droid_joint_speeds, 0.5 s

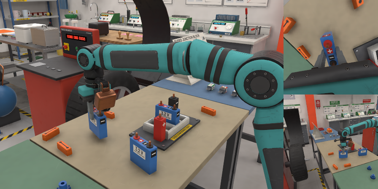R joints -22 15 82 0 83 -157, 755 274 98, 0 0 -100, -3 -100 0, 32. Camera -43 648 528, 75 -55 -37, -59 -81 0

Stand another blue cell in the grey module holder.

[0.11, -0.15, -0.12, 0.01, 0.26, 1.28, 1.00]
